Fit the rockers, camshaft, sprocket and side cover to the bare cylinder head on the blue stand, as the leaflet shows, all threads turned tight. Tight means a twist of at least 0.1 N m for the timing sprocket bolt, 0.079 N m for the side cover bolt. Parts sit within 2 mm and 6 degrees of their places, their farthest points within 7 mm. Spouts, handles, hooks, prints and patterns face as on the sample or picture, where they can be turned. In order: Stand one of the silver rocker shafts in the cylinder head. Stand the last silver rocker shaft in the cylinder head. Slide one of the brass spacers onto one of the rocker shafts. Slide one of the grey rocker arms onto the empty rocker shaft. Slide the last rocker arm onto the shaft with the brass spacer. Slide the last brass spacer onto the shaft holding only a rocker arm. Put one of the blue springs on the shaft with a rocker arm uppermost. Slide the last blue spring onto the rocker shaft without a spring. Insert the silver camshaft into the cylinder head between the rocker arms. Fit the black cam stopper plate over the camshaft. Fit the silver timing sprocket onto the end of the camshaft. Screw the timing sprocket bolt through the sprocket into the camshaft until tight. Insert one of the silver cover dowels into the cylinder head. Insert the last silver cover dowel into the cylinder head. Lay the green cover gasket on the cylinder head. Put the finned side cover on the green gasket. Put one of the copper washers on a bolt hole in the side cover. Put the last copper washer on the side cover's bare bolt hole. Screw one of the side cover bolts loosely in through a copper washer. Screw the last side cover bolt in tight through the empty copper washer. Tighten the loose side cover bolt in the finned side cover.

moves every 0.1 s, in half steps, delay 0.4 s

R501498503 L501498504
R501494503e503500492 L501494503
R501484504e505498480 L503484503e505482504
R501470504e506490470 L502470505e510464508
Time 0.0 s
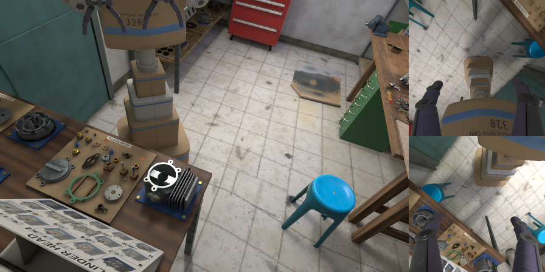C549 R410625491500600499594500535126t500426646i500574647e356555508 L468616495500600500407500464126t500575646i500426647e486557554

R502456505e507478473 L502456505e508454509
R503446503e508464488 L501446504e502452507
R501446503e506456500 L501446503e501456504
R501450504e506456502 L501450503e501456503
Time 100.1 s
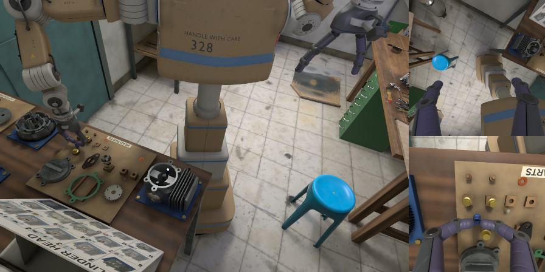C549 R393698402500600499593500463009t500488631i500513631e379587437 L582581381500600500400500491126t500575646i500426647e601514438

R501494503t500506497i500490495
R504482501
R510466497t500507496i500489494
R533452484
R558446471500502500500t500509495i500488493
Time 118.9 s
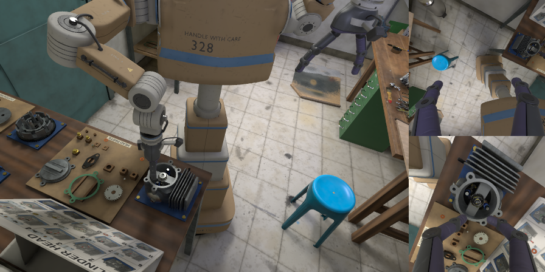C549 R474671362500600499509499400037t500473646i500527646e430577381 L582581381500600500400500491126t500575646i500426647e601514439

R441508524500470500500
R427520528500466500500e443500523
R424522531500464500500e440502528
R426520530499464502500
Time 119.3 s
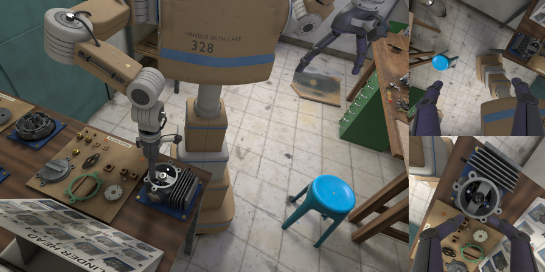C549 R472669362500600499514499401047t500467646i500531646e429576382 L582581381500600500400500491126t500575646i500426647e601514439

R426522530499464502500
R427520528500464500500
R429518528502464501500
R426518530500464500500
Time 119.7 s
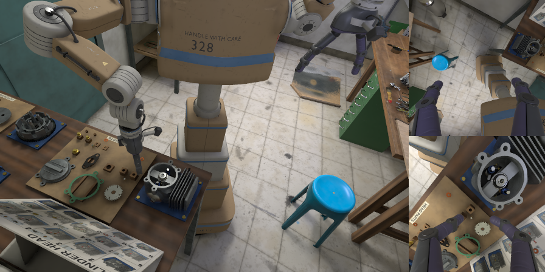C549 R457673368500600499538499408049t500467646i500532646e417575387 L582581381500600500400500491126t500575646i500426647e601514439

R426518530499464502500e445522549
R426518530499464502500e451524551
R427518528500464500500e456522555
R427518528500464500500e457516557
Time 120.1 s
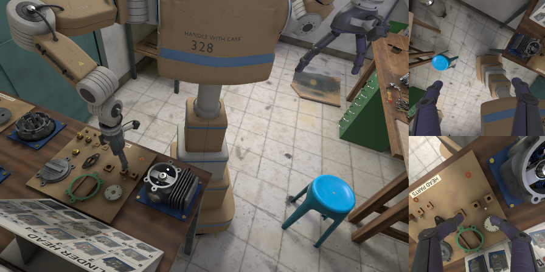C549 R441678373500600499561499421049t500467646i500532646e404578395 L582581381500600500400500491126t500575646i500426647e601514439

R429518528499464502500
R433520528499464502500
R443522523499468502500e477514543
R468524514499478502500e492518518
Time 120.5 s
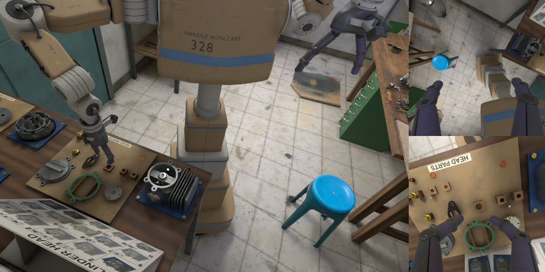C549 R425682379501600499580499440049t500467646i500532646e392582407 L582581381500600500400500491126t500575646i500426647e601514438

R487526506500488500500
R499516502
hold
R504496501499500502500
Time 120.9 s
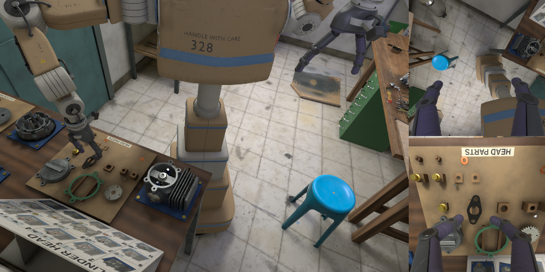C549 R412688384500600499592500460049t500467646i500532646e385585418 L582581381500600500400500491126t500575646i500426647e601514439

hold
hold
hold
hold
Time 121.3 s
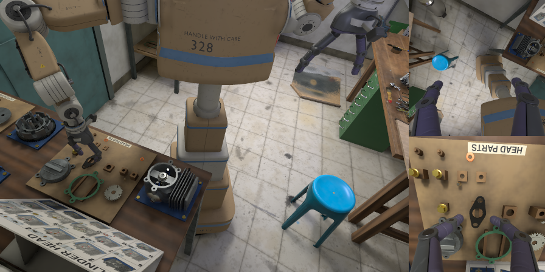C549 R411691384500600500593499463049t500467646i500532646e385587418 L582581381500600500400500491126t500575646i500426647e601514438

hold
R504496501
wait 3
R503512503
R503526503
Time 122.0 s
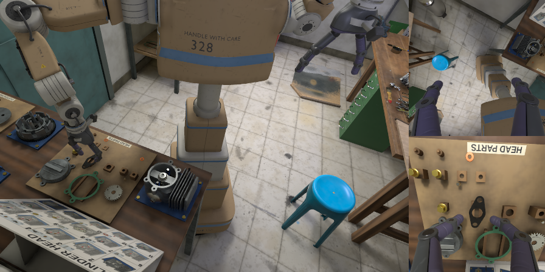C549 R411691384500600500593500463049t500467646i500532646e385587418 L582581381500600500400500491126t500575646i500426647e601514438

R501530504
R501524503
R503512503498498499500
hold
hold
